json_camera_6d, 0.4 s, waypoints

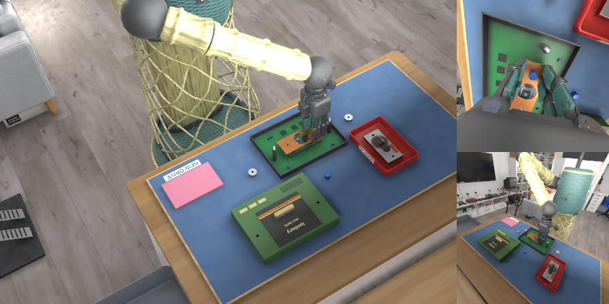R 259 -75 1752, 10 61 79, 48 67 -57, 32. Camera 1429, -9 -61 -79
{"arm": {"position": [0.259, -0.075, 1.752], "rotation": [0.873, -0.432, 0.226, 0.478, 0.666, -0.573], "gripper": 0.032}}

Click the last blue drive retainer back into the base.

{"arm": {"position": [0.254, -0.090, 1.700], "rotation": [0.871, -0.432, 0.235, 0.483, 0.664, -0.571], "gripper": 0.032}}
